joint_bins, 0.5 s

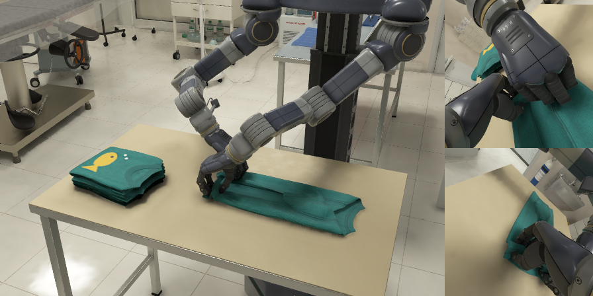R joints 63 52 -83 94 86 -81 -64, 415 -169 17, 0 1 -100, 0 100 1, 15, tips 16 34 122, 21 63 125, 4 65 124, -12 62 122, -28 64 109. L joints -48 57 46 48 -1 -83 -75, 510 -169 16, 0 -2 -100, 0 100 -2, 11, tips 16 -37 122, 21 -63 125, 4 -64 124, -12 -62 122, -27 -63 109. Torso joints 517. Base. Camera 1511 301 729, -80 -37 -47, -41 91 -1

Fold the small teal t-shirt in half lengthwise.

128 128 128 127 128 128 127 55 128 125 129 128 130 128 128 128 128 128 129 128 128 129 128 128 128 128 127 128 128 128 51 128 132 129 128 126 128 128 127 128 128 126 128 128 126 128 128 128 128 128
